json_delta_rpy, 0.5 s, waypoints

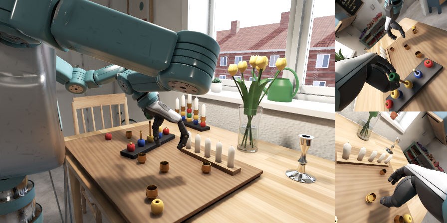R 411 -211 126, 1 1 -100, 66 -75 0, 52, tips 15 13 124, 24 81 126, 7 80 126. L 493 20 164, 0 1 -100, -18 98 1, 25, tips 15 -26 125, 24 -66 126, 7 -66 125. Base. Camera 19 -706 374, 60 77 -23, 79 -62 0

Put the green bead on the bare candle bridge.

{"right": {"position": {"x": -11.0, "y": -8.2, "z": -1.8}, "rotation": {"roll": -0.1, "pitch": 0.5, "yaw": -0.8}, "grip": 0.55, "thumb": {"thumb_x": 0.1, "thumb_y": -0.9, "thumb_z": 0.0}, "index": {"index_x": 0.0, "index_y": 0.2, "index_z": 0.0}, "middle": {"middle_x": 0.0, "middle_y": 0.1, "middle_z": 0.0}}, "left": {"position": {"x": 0.4, "y": 0.0, "z": -2.1}, "rotation": {"roll": -0.1, "pitch": -0.3, "yaw": -0.1}, "grip": 0.24, "thumb": {"thumb_x": 0.1, "thumb_y": -1.8, "thumb_z": -0.2}, "index": {"index_x": -0.5, "index_y": 1.9, "index_z": -0.9}, "middle": {"middle_x": 0.0, "middle_y": 0.9, "middle_z": 0.1}}, "base": {"forward": -0.1, "left": 0.0, "turn_left": 0.0}}
